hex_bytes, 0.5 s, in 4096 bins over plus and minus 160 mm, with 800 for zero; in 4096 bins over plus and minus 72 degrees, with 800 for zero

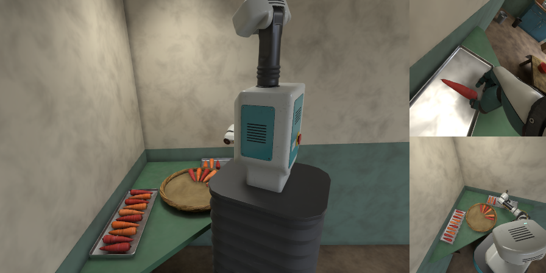R 227 646 1326, -17 97 14, 98 18 -3, 19, tips 15 23 124, 16 71 125, 6 43 74, -10 40 66, -21 38 59. Base. Camera 717, -2 34 94, 100 5 0

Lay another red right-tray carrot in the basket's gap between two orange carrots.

7D4830947800800800CE5800800800800800800800800800800800800800800800800800800
